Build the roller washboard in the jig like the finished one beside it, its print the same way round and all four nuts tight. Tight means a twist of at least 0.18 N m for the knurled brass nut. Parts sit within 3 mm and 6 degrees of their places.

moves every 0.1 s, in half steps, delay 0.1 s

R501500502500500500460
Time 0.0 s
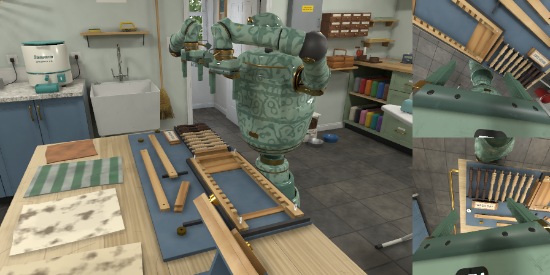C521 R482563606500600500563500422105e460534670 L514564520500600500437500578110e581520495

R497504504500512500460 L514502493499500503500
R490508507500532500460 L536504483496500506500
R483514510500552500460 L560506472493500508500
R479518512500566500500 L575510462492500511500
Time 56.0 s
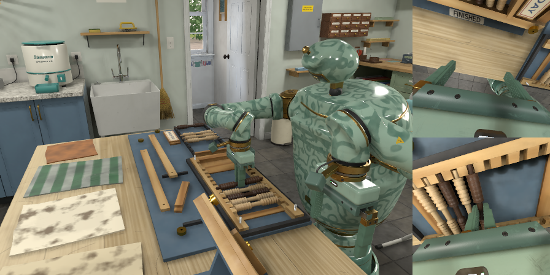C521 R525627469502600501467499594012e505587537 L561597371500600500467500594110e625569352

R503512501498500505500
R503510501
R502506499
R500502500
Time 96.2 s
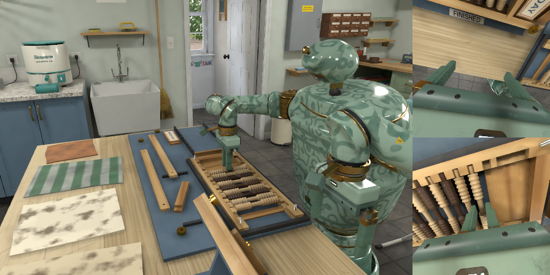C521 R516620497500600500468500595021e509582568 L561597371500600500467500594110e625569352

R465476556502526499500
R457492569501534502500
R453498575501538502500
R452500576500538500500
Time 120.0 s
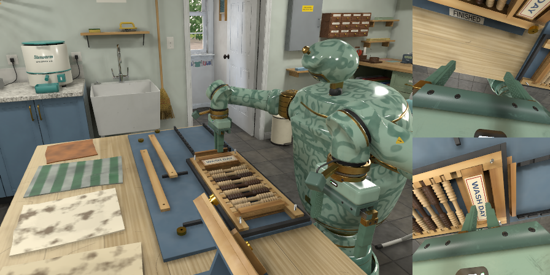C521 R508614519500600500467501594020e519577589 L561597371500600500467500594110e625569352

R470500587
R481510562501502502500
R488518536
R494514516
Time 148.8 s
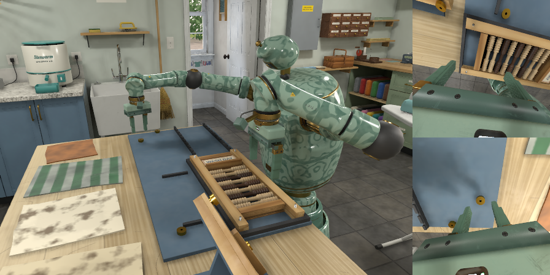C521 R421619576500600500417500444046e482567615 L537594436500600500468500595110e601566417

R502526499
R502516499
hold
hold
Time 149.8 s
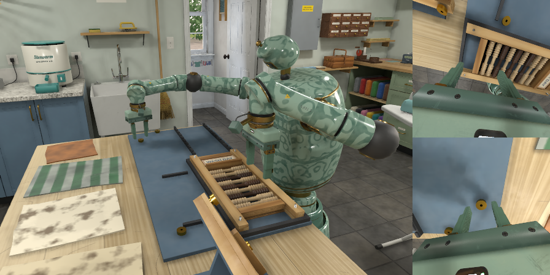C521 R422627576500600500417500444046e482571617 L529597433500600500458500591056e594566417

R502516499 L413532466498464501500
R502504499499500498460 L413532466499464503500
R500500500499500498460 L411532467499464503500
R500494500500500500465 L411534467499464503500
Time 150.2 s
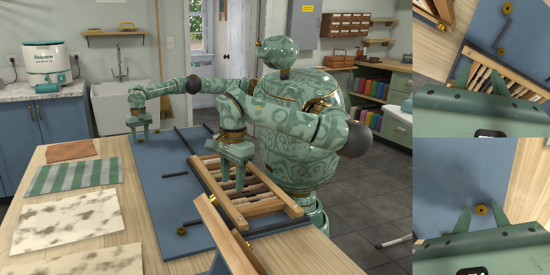C521 R422630576500600500417500444025e482573617 L511604425501600501436500577046e578566420

R501470502 L411534467499464503500
R504442505 L414532468499464503500
R522424514 L422530470498466501500
R542422529 L430528473498468501500
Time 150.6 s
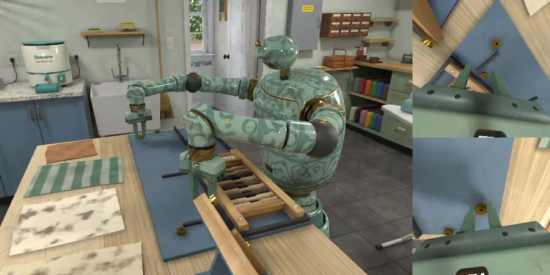C521 R422622577500600500417500444025e483567620 L492612418501600501418500557046e560568427

R562438546 L449526480497476504500
R577456555 L468528489497488504500
R585464559499500498500 L481534493
R585466559 L489536496499498503500
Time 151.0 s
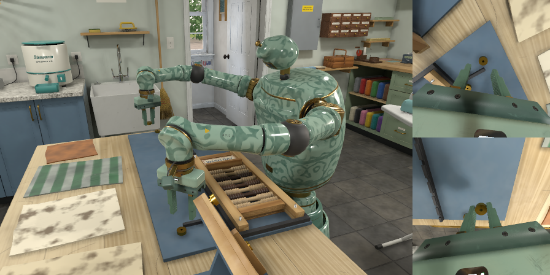C521 R436609587499600500417499444025e490560640 L482618414501600500411500545046e551572433

R584466560 L496524497
R584466560
R584466560
R583466558
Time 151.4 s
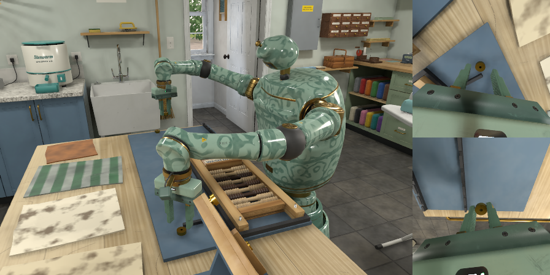C521 R454602600499600500417499444025e501559658 L481623414500600500410500544046e551573433

R582466557
R577470555
R559488541
R537506527
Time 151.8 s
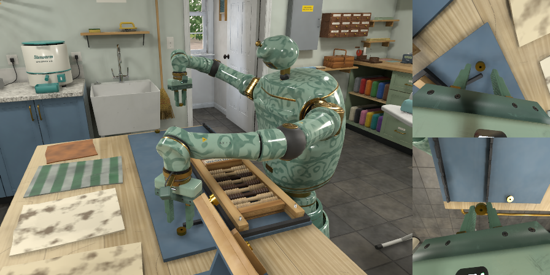C521 R471596613499600500417499444025e512562669 L481622414500600500410500544046e551573433

R517508512
R506502504
hold
hold
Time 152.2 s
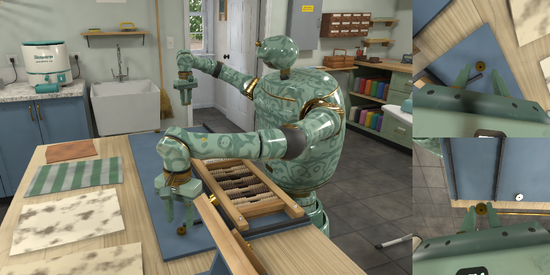C521 R473597615500600500417500444025e514563671 L481623414500600500410500544046e551573433

R503502479500490500500 L504514503
R505506454500478500500 L504532505
R506510433500470500500 L504536500
R509512425497464499500 L502528499
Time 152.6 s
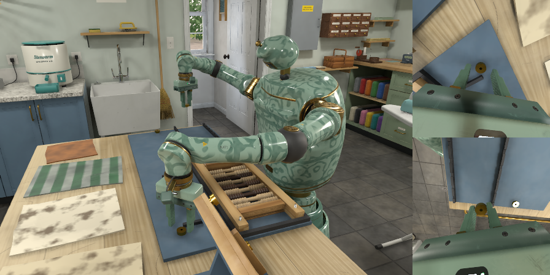C521 R474599604500600501429501430025e509561666 L482629414500600500410500544046e552576432

R510512422497462499500 L501516502
R507512421498462501500 L501504502500500500460
R507512421498462501500 L503498501500500500460
R509512421500462500500 L502494499500500500462
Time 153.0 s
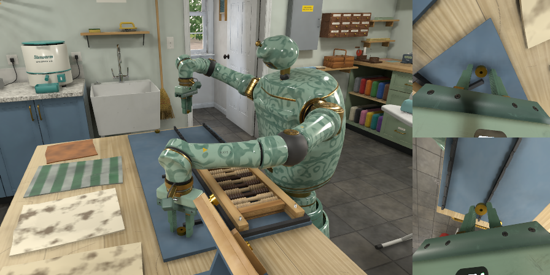C521 R476602587500600501452501412025e500558656 L482630414500600500410500544025e552577432

R507512421500464500500 L500472500
R507512421497464499500 L503446501
R508512423497462499500 L516436501500494500500
R508512423498462501500 L531442501499488498500
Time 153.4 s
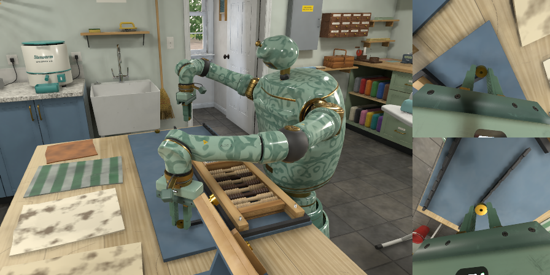C521 R478605569501600501478501402025e492556642 L484619414500600500409500541024e553573431

R509512421498462501500 L541464498499478498500
R509512421498462501500 L546484498502470499500
R507514421500462500500 L552494498502466499500
R507512421500464500500 L557496500502466499500
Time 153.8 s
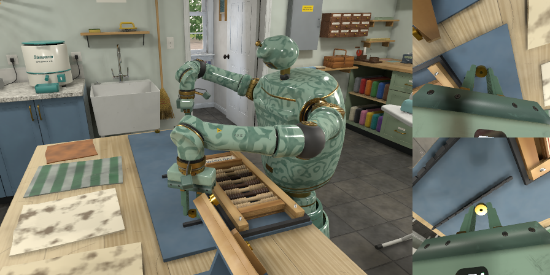C521 R479608552501600501507501400025e487555626 L494616414500600499402500520024e564570425

R507512421498464501500 L557496500500466500500
R508512423498462501500 L559498499500466500500
R506512424498462501500 L560498501502466499500
R508512423500462500500 L558498501502466499500
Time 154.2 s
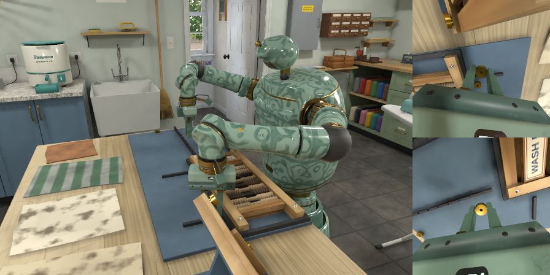C521 R481610537501600501531500405025e485556609 L505616414500600499400500497024e577569420

R507512421500462500500 L557498500502468499500
R506512424498464501500 L557498500502468499500
R505510431498464501500 L553498499499468498500
R505510440498468501500 L544500499499470498500
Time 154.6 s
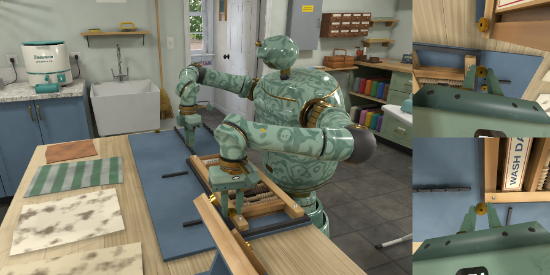C521 R483613520501600501557500418025e486556592 L517615414500600499404500473024e589569417

R505518458498480501500 L531508501500480500500
R501524475499490503500 L521516501500490500500
R499514489 L512514501
R501504497500500500500
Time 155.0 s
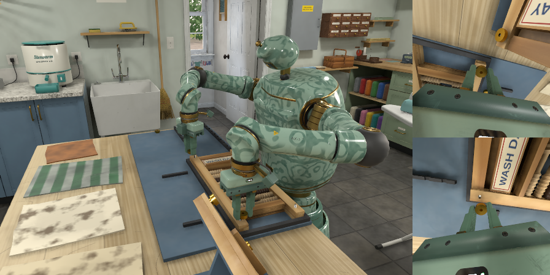C521 R483617513500600501565500424025e487559585 L522618414500600499407500463024e594571417

hold
hold
L500498500
R501498502
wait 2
R518500514 L494500520
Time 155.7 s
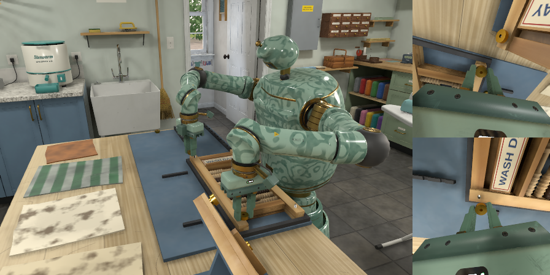C521 R483618513501600501565500424025e487559585 L522618413500600499407500463024e594571417

R532502525 L488502536
R523504520 L493502528
R508506507 L500506509
R501508497 L502508499
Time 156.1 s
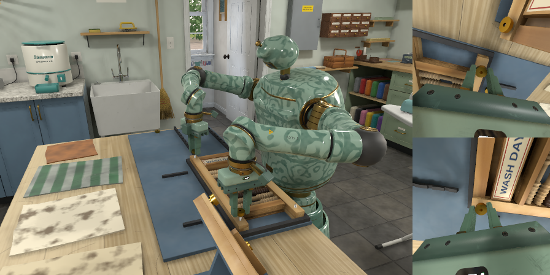C521 R487618517500600501565500424025e486559589 L520619419500600499407500463024e592571417

R499506498 L503506496
R498502501
R498502501 L502500499
L502502499
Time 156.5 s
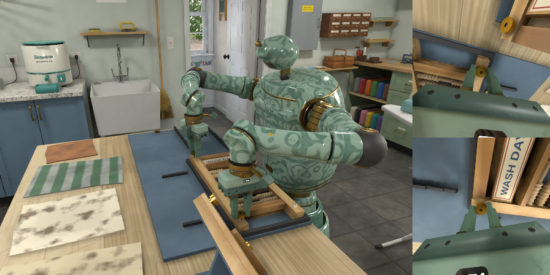C521 R487620517501600501565500424025e486560589 L520620418500600499407500463024e593571417

R500502500 L502502499
R500502500 L502504499
R503502501 L500504500
L500502500500500500500
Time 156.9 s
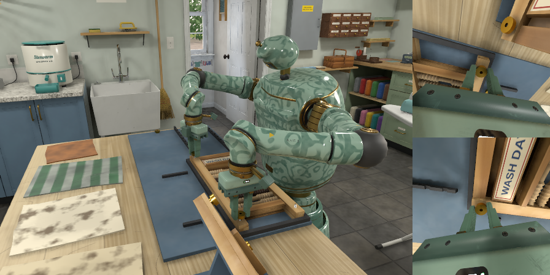C521 R487621517501600501565500424025e486560589 L520621418500600499407500463024e593571417

hold
hold
R503504501 L500502500
R503506501 L500506500
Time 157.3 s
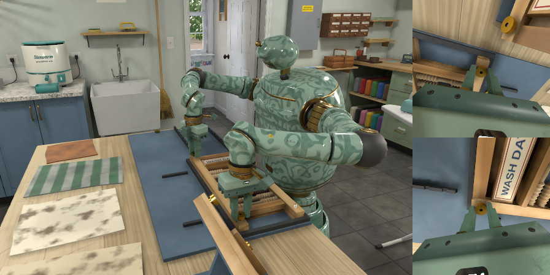C521 R487621517500600501565500424025e486560589 L520622418500600500407500463025e593571417

hold
R501502502
R500500500 L502502499
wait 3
R500502500500508500500 L502502499500508500500
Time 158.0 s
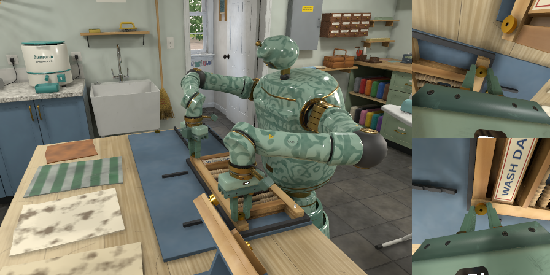C521 R487622517501600501565500424025e486561589 L520622418500600500407500463024e593572417

R500502500500544500500 L502502499500544500500
R500502500500584500500 L502502499500584500500
R500502500500604500500 L500502500500604500500
R500502500500606500500e494526505 L500504500500608500500
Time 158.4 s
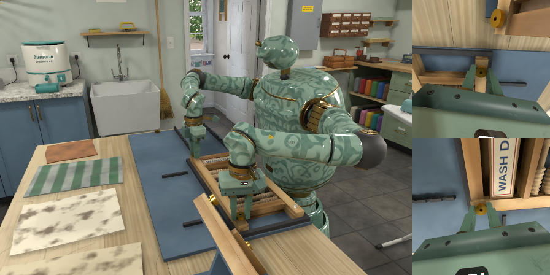C521 R487622517501600501517501402025e486562589 L520622418500600500401500515024e592573417

R500502500498606501500 L502504499501606502500e502504499
R499502498497608499500 L503504501501606502500
R499502498497608499500 L503502501500608500500
R499502498498608501500 L503502501500608500500
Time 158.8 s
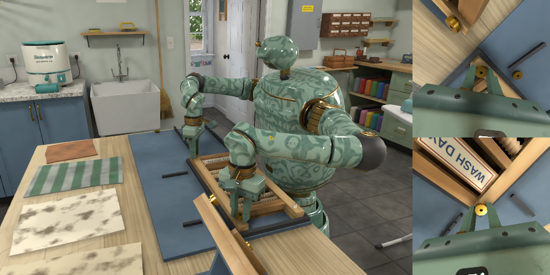C521 R487622517501600500450501414025e484567590 L520622418500600500434500575024e592574417

R499502498498608501500 L503502501500608500500
R499502498498608501500 L502502499500608500500
R499502498498606501500 L502504499500608500500
R499502498498606501500 L502504499500608500500
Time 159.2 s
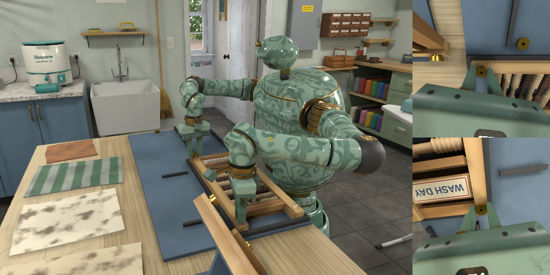C521 R487622517501600499401500486025e484570590 L520622418500600500519500598024e592576416

R499502498498608501500 L502504499500608500500
R497502499498608501500e499528498 L502504499501608502500
R497502499498608501500 L502504499501608502500
R497502499498608501500 L502504499498606501500
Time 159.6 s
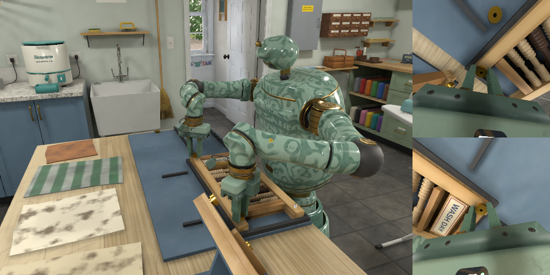C521 R487622517500600499416500554025e484575589 L520622418500600501579500562024e592578417

R497502499500608500500 L502504499498608501500
R497502499500608500500 L502504499498608501500
R497502499498608501500e500528496 L502504499500608500500
R497502499498608501500 L502504499500608500500e500506500
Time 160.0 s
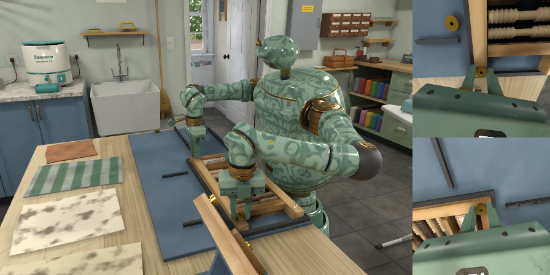C521 R487622517499600500481500598025e484580588 L520622418500600500599500486024e591581417

R497502499500608500500 L502504499498608501500
R498502501498608501500e500506500 L502504499499608503500
R498502501498606501500 L502504499500608500500
R498502501500608500500e500502500 L502504499500608500500
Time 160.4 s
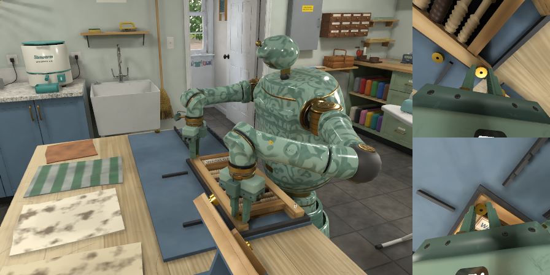C521 R487622517499600501565500576025e484582587 L520622418500600500549500413024e591583417

R498502501500608500500e500496500 L502504499500606500500
R498502501500608500500 L502504499500606500500
R498502501498608501500 L500504500500608500500
R498502501498600501500 L500504500500600500500
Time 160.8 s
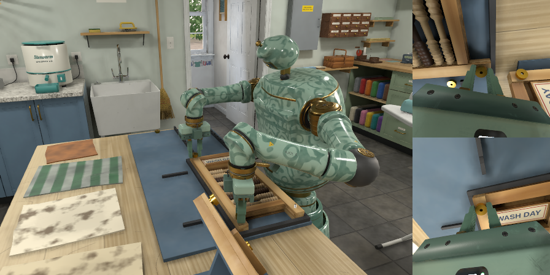C521 R487622517500600501600500505025e484584587 L520622418500600500472500404024e590585417

R500502500500562500500 L500504500500564500500
R500502500500516500511 L502504499500516500511
R500502500500462500500 L502504499500462500500
R500502500500418500500 L500502500500418500500
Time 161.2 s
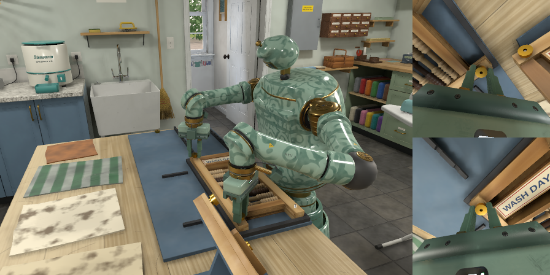C521 R487622517500600501600500491036e484585586 L521623418501600500458500409035e590586417

R501498502500400500500 L501496502500400500500
R501496502500398500500 L501496502500398500500
R501496502500398500500 L501496502500398500500
R500498500500398500500 L500496500500398500500
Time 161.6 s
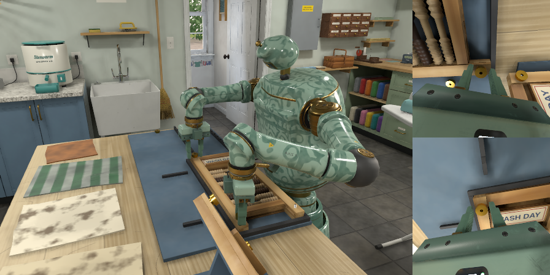C521 R487622517500600501584500555036e484579588 L520622418500600500524500403035e591583417

R500498500500398500500 L500496500500398500500
R500496500500398500500 L501498502500398500500
R501496502500398500500 L503498501500398500500
R501496502500398500500 L501496502500398500500
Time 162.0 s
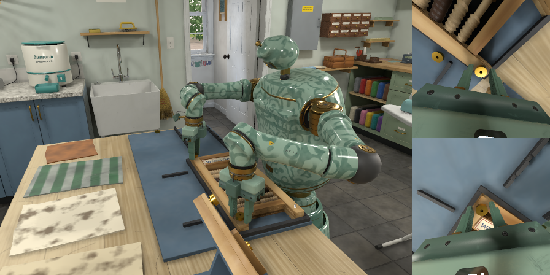C521 R487622517499600500511500599036e484573589 L520622418500600500590500456035e592581417

R502498499500398500500 L500498500499398498500
R502500499500398500500 L500500500501398497500
R501500502500398500500 L501500502502398499500
R501498502500398500500e501488506 L503498501500398500500
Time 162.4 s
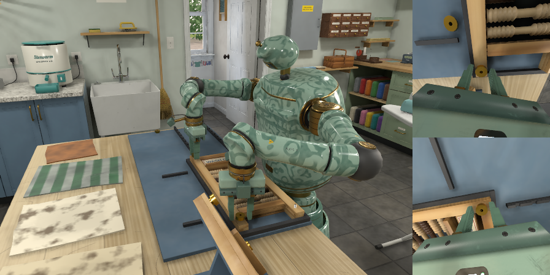C521 R487622517500600500438500578036e484569589 L520622418500600501595499532035e592579416

R501498502498398501500 L503498501500396500500
R500498500500406500500 L500498500500404500500
R502500499500440500500 L500498500500442500500
R502498499 L500500500500480500500
